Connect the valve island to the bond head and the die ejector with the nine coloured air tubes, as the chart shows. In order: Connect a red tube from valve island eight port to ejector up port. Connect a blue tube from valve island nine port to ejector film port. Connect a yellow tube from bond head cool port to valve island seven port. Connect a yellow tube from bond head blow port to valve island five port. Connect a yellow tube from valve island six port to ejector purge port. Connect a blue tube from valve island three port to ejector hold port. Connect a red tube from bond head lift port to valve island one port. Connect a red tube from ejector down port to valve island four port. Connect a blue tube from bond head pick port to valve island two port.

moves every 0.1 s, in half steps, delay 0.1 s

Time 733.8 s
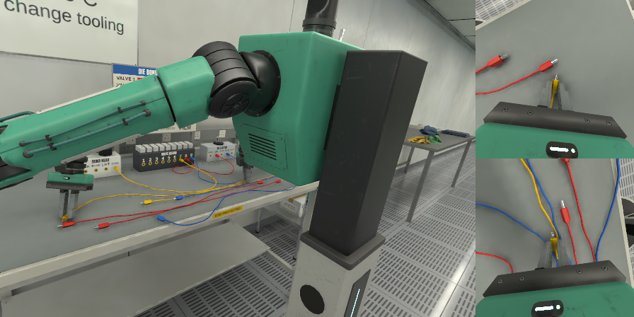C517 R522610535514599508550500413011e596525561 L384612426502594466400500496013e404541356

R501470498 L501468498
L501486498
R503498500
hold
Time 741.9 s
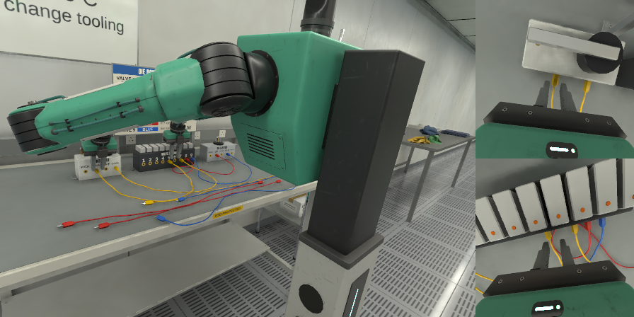C517 R438595550492599512582500557022e533518547 L373600497477594524572500569022e398536391

R635492534505534504500 L560480464500466500500
R633500538503534503500 L565488461500464500500
R633502538504536501500 L564494460500466500500
R633504538504536501500 L565498461498466499500e504510493
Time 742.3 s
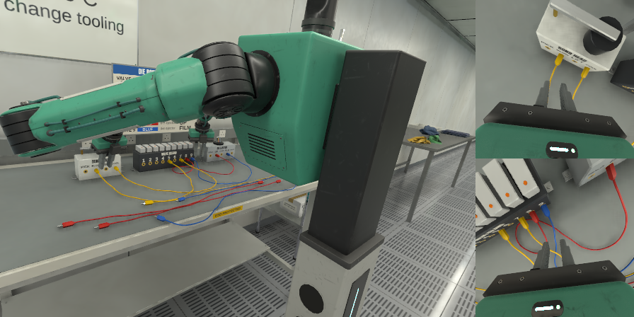C517 R469593558493598518595501531022e564513561 L386595488470594517549500587022e398537385

R632502537504534498500 L567498462498466499500e503508497
R635502536504534498500 L567500462500466500500
R633502535506534500500 L567504462500466500500
R632504537506534500500 L567504462500466500500
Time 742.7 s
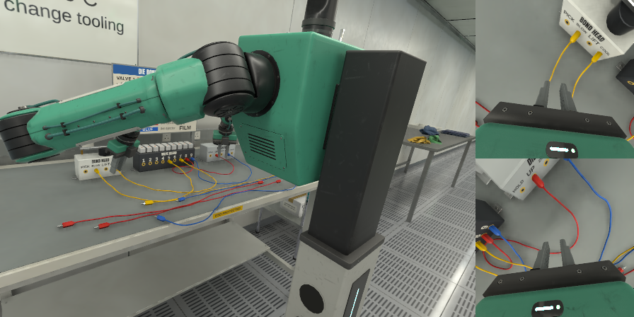C517 R498593566498597522600500506022e590512564 L400595480467594509526500597022e399540384

R632504537504534498500 L567504462500466500500
R632502537504534498500 L567504462498466499500
R632502534504534498500e600488478 L568504461498466499500e511522509
R632502534507534498500e596486474 L566506459500466500500e512522510
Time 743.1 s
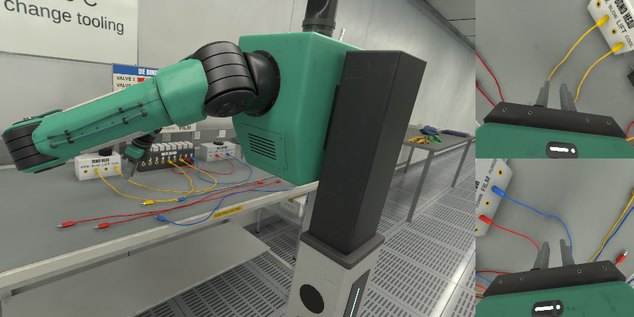C517 R522594573504597525599500483022e608511562 L412596473466594501504500600022e401544384

R630500535507534498500 L565510461500466500500
R632502534505534497500 L560510464500466500500e512522513
R630506532504534495500 L556512466500464500500e507510516
R622512530504534495500 L546514474500464500500e507512516
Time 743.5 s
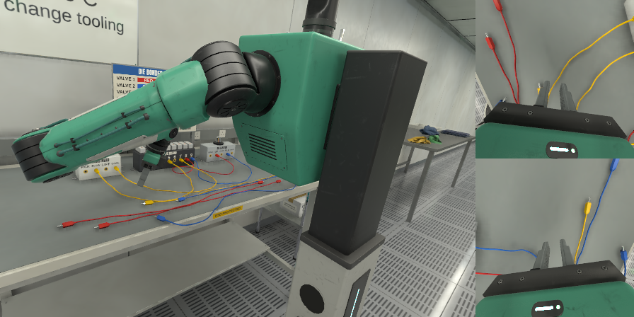C517 R551595581512596527591501459022e630508554 L426597465467594493478500598022e404549385

R608516527505534497500 L535518477498466499500
R578524519505534497500 L523520483498468499500
R548528509505530497500 L512520489500472500500
R520518501503516497500 L504514495500484500500
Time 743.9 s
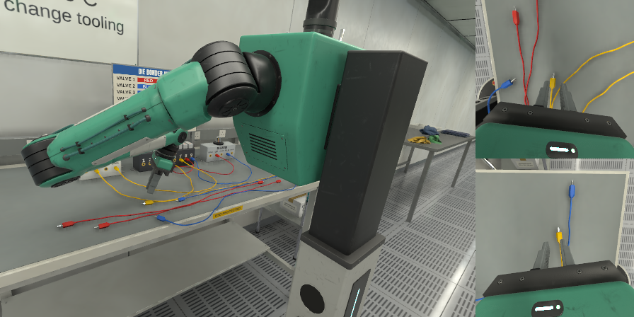C517 R574599587521594526577500437022e642508547 L434601460470594484454500589022e406553387

hold
R500498497500500500500 L500498497
hold
hold
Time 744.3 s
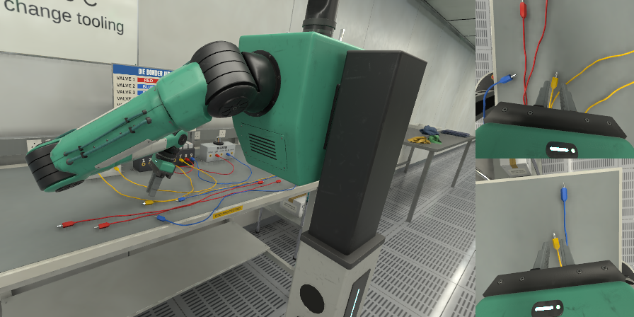C517 R577602587524594525573500431022e642508547 L435603460471594482447500585022e407555388

hold
R495496496 L497500497
R494496495 L495500496
hold
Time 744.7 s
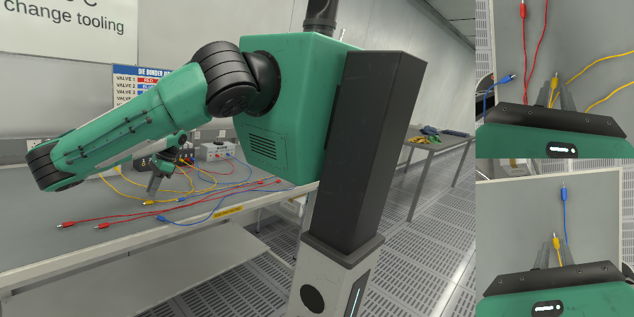C517 R576602587523594525573500431022e642508547 L434603460471594482448500585022e407555388

hold
hold
R501522496500496500500 L500522494500504500500
R501542493500492500500 L501542493500508500500
R501540493 L501542493
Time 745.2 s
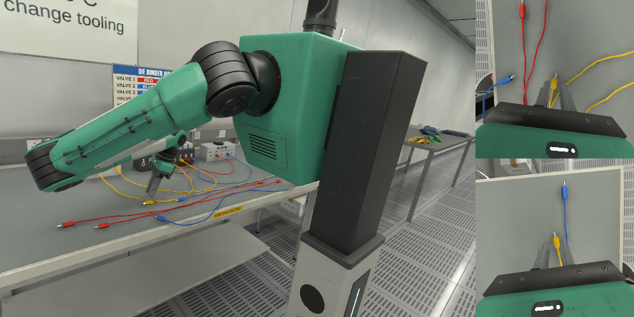C517 R576604587523594525573500432022e641509548 L434605460471594482449500586022e408555387

R500528497500496500500 L500530497502504501500
R501514498 L500516497
L500504497
hold
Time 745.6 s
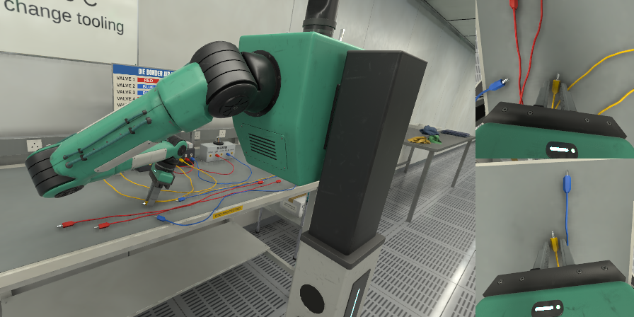C517 R576611586522594526576500435022e640511549 L434612459470594484452500588022e409557385

hold
R500498497502500501478 L500498497500500500478
hold
R500498497500500500500
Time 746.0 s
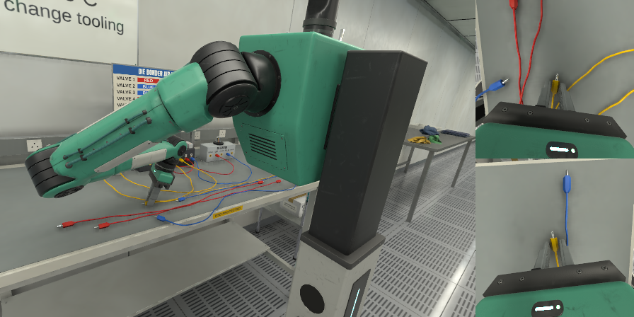C517 R576611586522594526576500435013e640511549 L434612459470594484452500588014e409557385

hold
R498494499500498500500 L501494498500502500500
R498474499500488500500 L500470500500512500500e488480505
R495450503500476500500 L498442509500524500500
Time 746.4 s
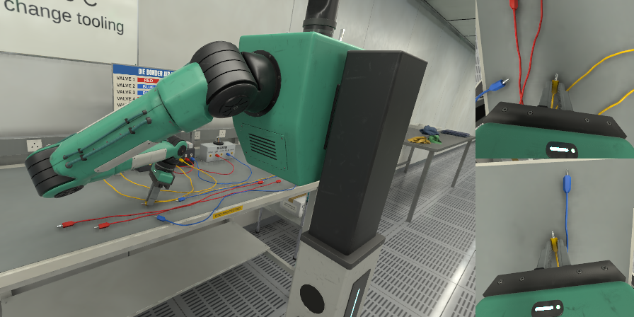C517 R576611586522594526576500435013e640511549 L434612459469594484452500588013e409557385

R480432512500466500500 L493422539500534500500
R459426523500458500500 L489422575500540500500e473442566
R435448542500454500500 L484450605500544500500e478440587
R413474555500454500500e444496534 L481484623500544500500e497464590
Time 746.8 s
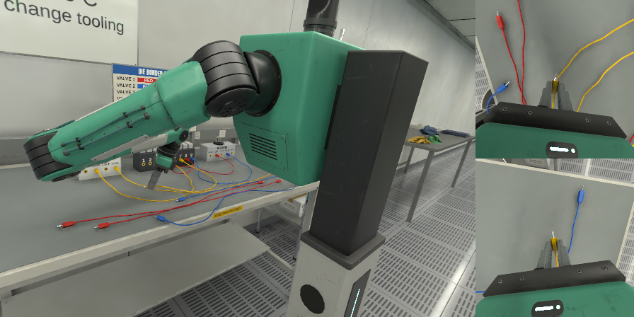C517 R572598589515594530589500455013e643507547 L433597468466594491474500597013e404548393

R402492556500454500500e428500541 L488500631500544500500e514484591
R399494550502454501500e425502538 L495502632500544500500e521488592
R398498539502454501500 L507500630503544500500e527488592
R395496531502454501500 L516500629503544500500e533488591
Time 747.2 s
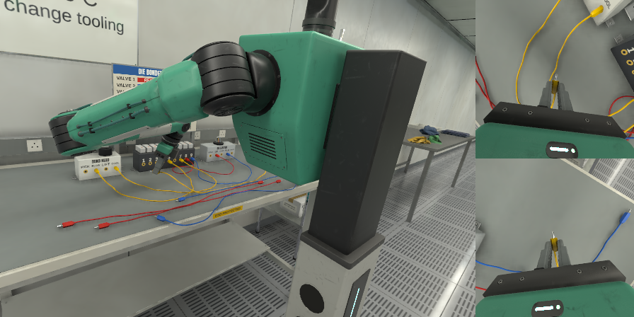C517 R549595603502594534600500493013e626507556 L430596499466594503511501599013e407541418

R390496521502454501500 L521502629503544500500e540488592
R388498514500454500500 L529504630503544500500e550498590
R390500506500454500500 L537504626502544501500
R398504499502454501500 L542506620502546501500
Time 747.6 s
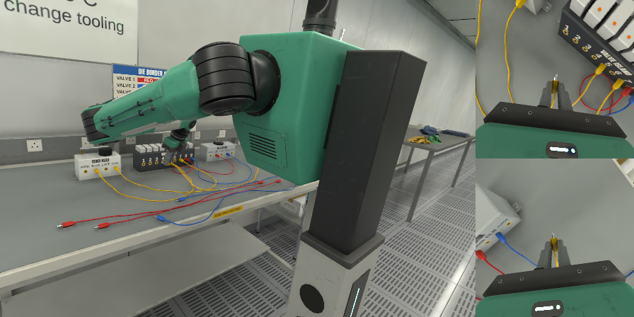C517 R525595608491594532596500527013e609509561 L436597528469594514543501590013e417539437

R421516500502454501500 L533516602503546500500
R447528507502456501500 L519528579503542500500
R469530508500464500500 L502534549503534500500
R484526507500474500500 L495534525503526500500
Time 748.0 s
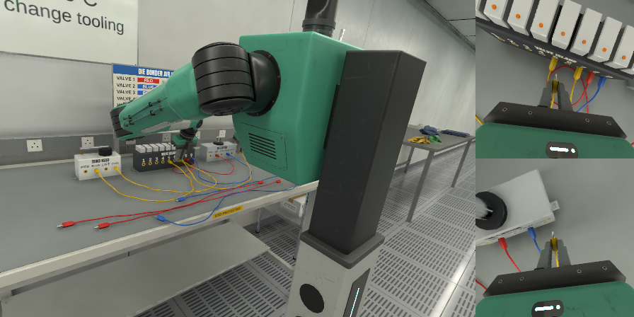C517 R509600609480594528582500557013e600512563 L442601549474594524569501572013e426539448

R493512502 L495522506501516498500
L498508499500506500500
hold
R501498498 L501498496
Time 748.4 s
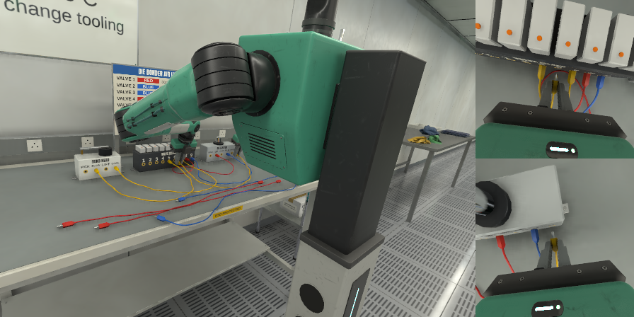C517 R508603610478594526577500564013e599513563 L440605551477594527576500565013e426540448

hold
hold
R495496503500498500500 L493498505500502500500
R488498508 L488498511500504500500
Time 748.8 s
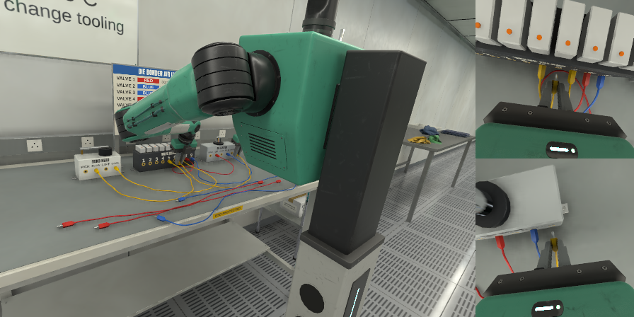C517 R508603610478594526577500564013e598514563 L440605551477594526576500565013e426540448

R487498512 L487496512
R488498511 L488498511e508490512
R493496505 L493496505
hold
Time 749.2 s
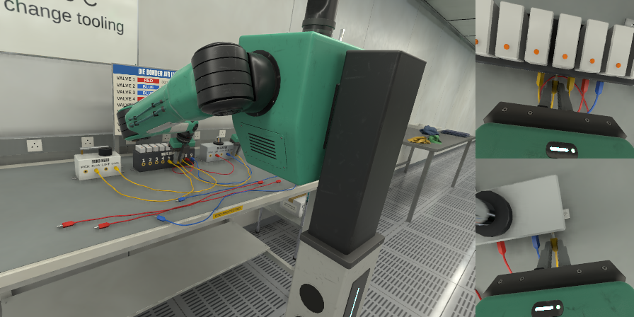C517 R506603613478594526576500564013e596514563 L438605554477594527577500564013e427539450

hold
L498498499
R497498500 L497498500
R492498506 L492498506
R485498514 L484498513
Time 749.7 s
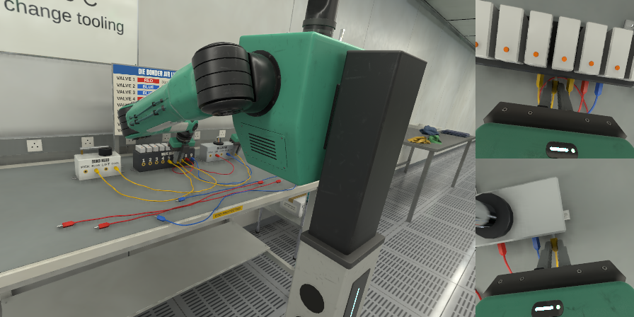C517 R505603614477594526576501564013e595515563 L438605554477594527577500564013e428539450

R484498515 L483498514
R484498515 L483498514
R487498512 L485498511
R487498512503500503500
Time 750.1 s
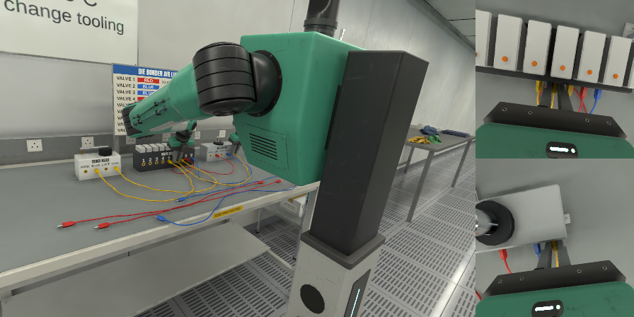C517 R504603615478594525576500565013e592515563 L437605556478594526577501564013e430538452

hold
hold
R496498502 L496498502
R502498494 L504498493
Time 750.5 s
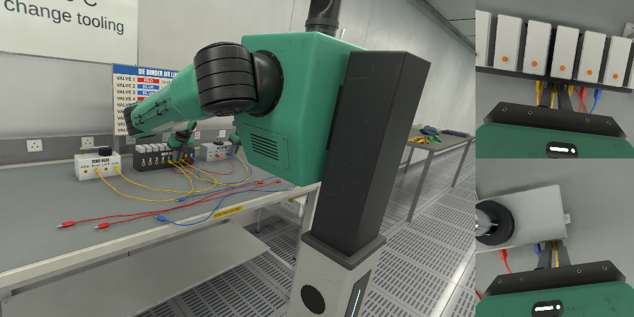C517 R504603615478594525576500565013e591516563 L437605556478594525577501564013e430538452

R504498493 L503498490
hold
L502498491500500500500
hold
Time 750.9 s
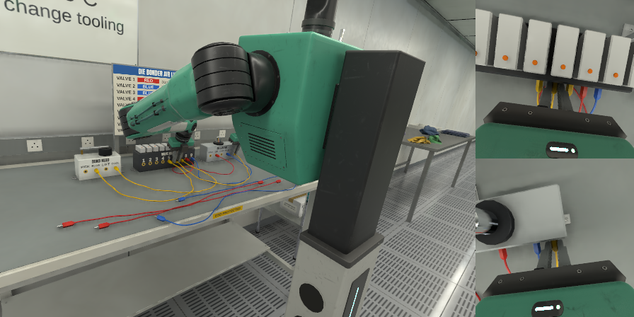C517 R504603615477594526576500565013e594515563 L436605556477593527577500564013e428539451

L501496496500500500500 B500500500
hold
hold
hold
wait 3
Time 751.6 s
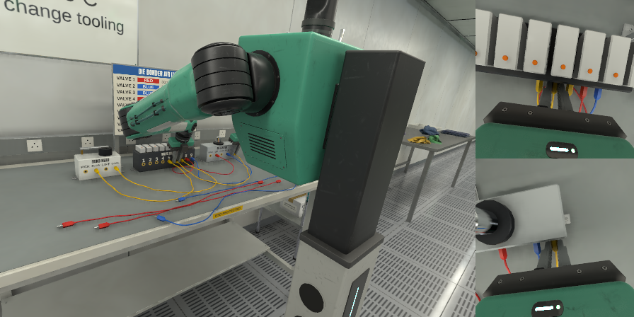C517 R504603615477594527576500565013e594515563 L436605556477594527577500564013e428539451

hold
R501498493500500500510 L501496496500500500510
R501498493500500500509 L501498496500500500509
hold
R507482495500504500500 L503484490498494499500
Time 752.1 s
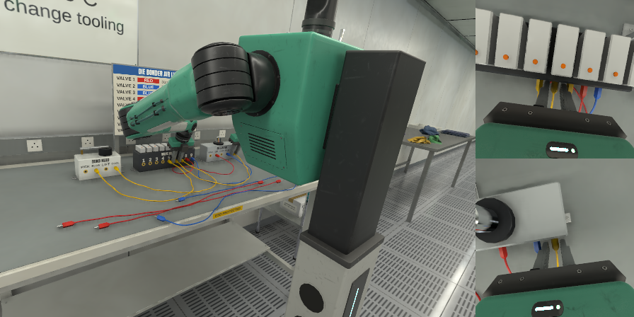C517 R504603614477594527576500565022e594515563 L437605556477594527577500564022e428539451

R516460487500512500500 L513462479498484499500
R547448479500526500500 L522452453498470499500
R583454474500540500500 L528458421498456496500
R612468477500548500500 L528474400497446495500e473512464
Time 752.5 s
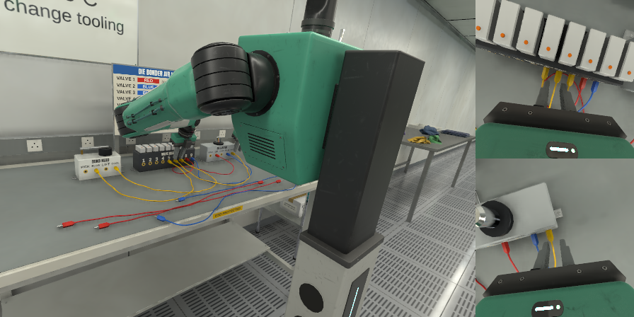C517 R511595612481594529585501553022e600511563 L440598549474594522566500575022e426537449

R622484481498550499500 L527486392495444493500e476518461
R624496485498550499500 L527498389495444493500e480528456
R625502486501550498500 L527504389497444495500e483536452
R626504485501550498500 L528504387498444493500e486540449
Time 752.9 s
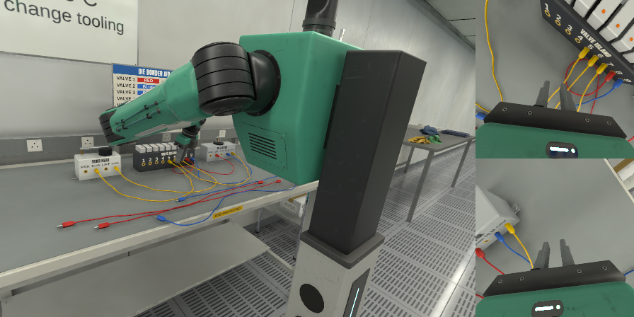C517 R541593608495594534599501514022e624507557 L446595524472596508525500597022e418543437

R626502485498550499500 L529506386498444493500e489542446
R625502483498550499500 L527506386498444493500e482526448
R625502483500550500500 L527508389500444494500e469498450
R625504483500550500500 L527510389500444494500e470496448
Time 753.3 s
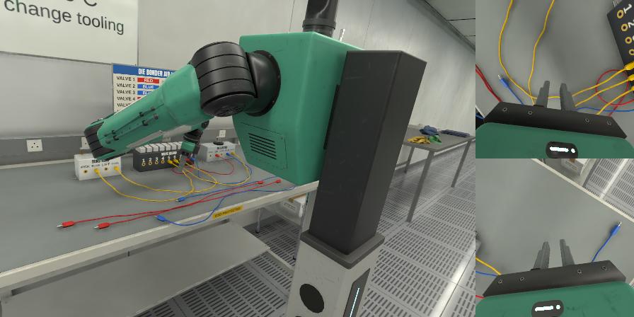C517 R568594605508594533597501476022e641506548 L452596500476597497484499599022e414548425

R625506483500550500500 L530510388501444493500e481518439
R619512484501550498500 L529516396501444493500e493538434
R609516483500548497500 L524520407501444493500e502542436
R583520487498546499500 L517524431502448494500
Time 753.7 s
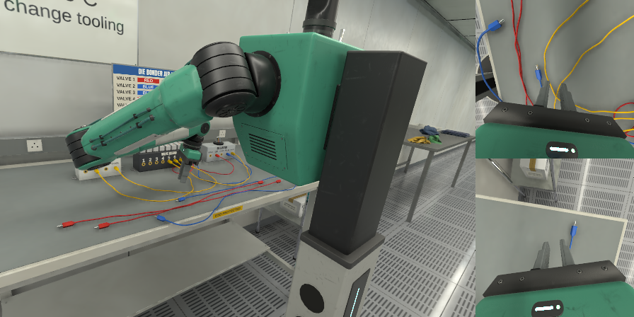C517 R591597602518594529584501446022e651505541 L458598481482598491450499587022e411552414

R553526490500544500500 L512528458502452494500e526556454
R529524493501534498500 L510526477501462496500e549576461
R511512496501518498500 L505516488501480498500e539554476
Le515518495
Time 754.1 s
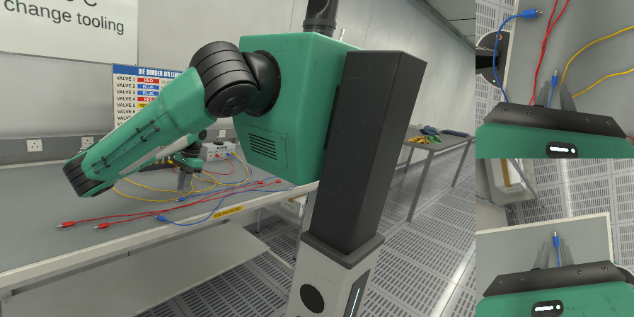C517 R602602601526594522565500424022e653505539 L460604473489599487425500566022e418566402

hold
hold
R498514496 L485504477
R500530494 L473514461500502500500
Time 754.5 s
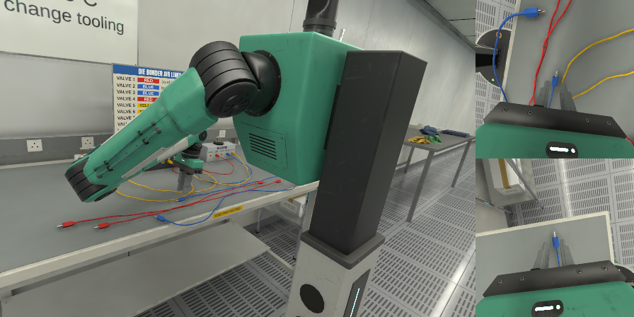C517 R602602600526594523565500424022e653505539 L460604472489599488425500566022e418567402

R500530494500500500500 L477526465
R500524497 L489532482500502500500
R501520498 L497530495
R501514498 L500522497
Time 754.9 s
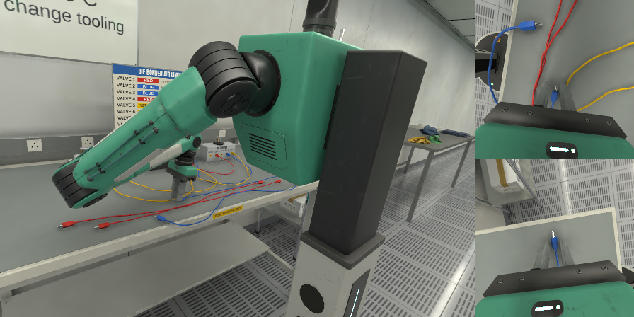C517 R602609600526594522565500424022e650507541 L456610467489599488426500567022e416566394

R500506497 L497512500
L496502505
L504498511
L515498516
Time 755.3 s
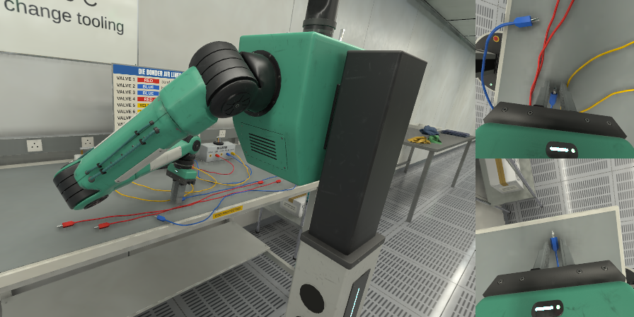C517 R602611600526594522565500424022e650508542 L455612468489599487426500567022e417567393

L521500521
L520500520e510502532
L512498510
hold
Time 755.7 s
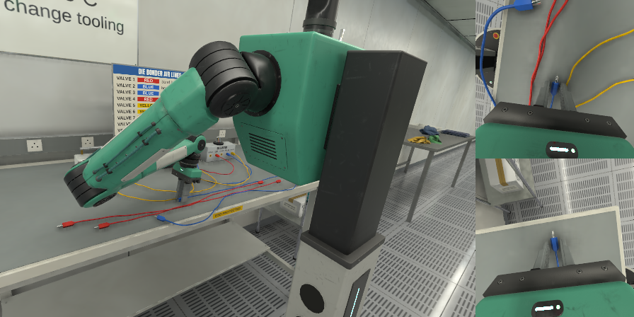C517 R602611600526594522565500424022e650507542 L460612472488599487426500567022e419568400

hold
hold
hold
R501498498500500500478 L501500498500502500478
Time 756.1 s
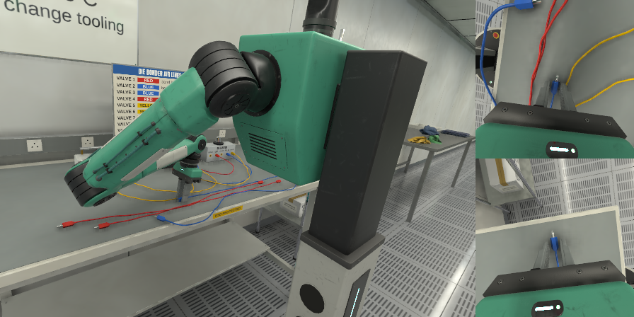C517 R602611600526594522565500424022e650507542 L460612472489599488426500567022e419568399

hold
L500498497500500500500
hold
R497480497500494500500 L498488499500506500500
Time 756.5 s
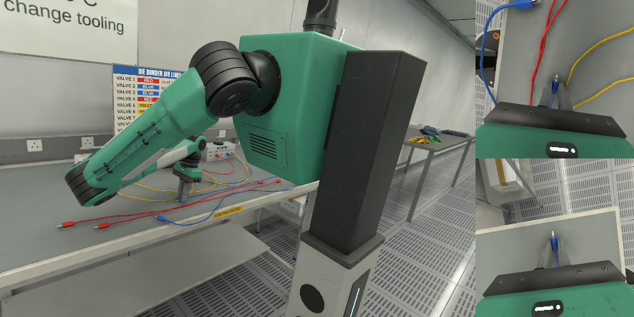C517 R602611600526594522565500424013e650507542 L460612472488599487426500567013e419568400

R494452500500484500500 L498470499500516500500
R471430507500472500500 L492448503500528500500
R432424518500464500500 L482434511500538500500
R398440526500460500500 L464436527500542500500
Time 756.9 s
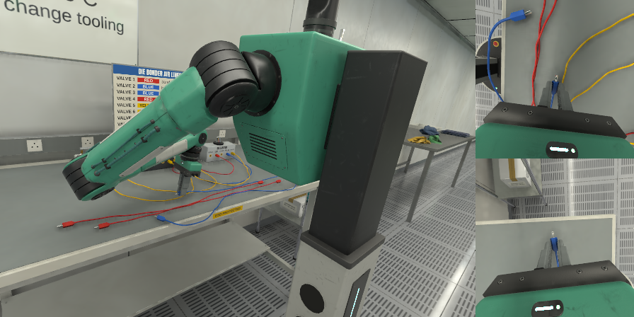C517 R595598602521594527578500438013e652505541 L458602474486599490441500580013e416563402

R375468532500460500500e433502551 L444452541500544500500e457432529
R365490529500460500500 L430470554500544500500e451420526
R363496522502460501500 L425486557500544500500e466436521
R364496508502460501500 L426494558500544500500e480456517
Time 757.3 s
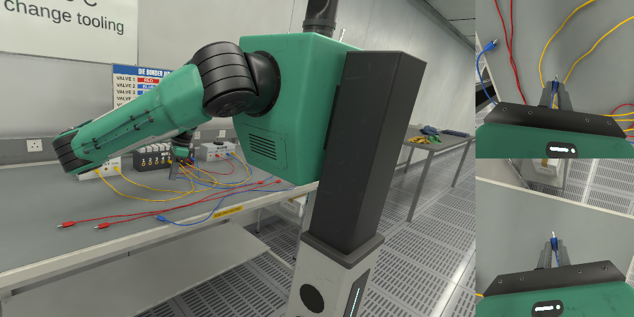C517 R570595608514594531592500460013e640506549 L446596483484598494466500594013e409552407

R365496495502460501500 L431498559500544500500e489466519
R364496486502460501500 L434498565503544500500e494470526
R364498478500458500500 L437500570503544500500e497472531
R366498469500458500500 L443500575502544501500
